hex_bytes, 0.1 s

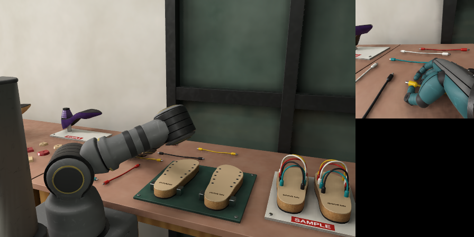R -210 449 1114, -73 62 31, 39 0 92, 8, tips 14 25 91, 15 54 91, 5 37 62. Base. Camera 454, 0 26 97, 100 1 0

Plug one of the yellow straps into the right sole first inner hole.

800800800800800800F638008008008007EA801800800800800800800
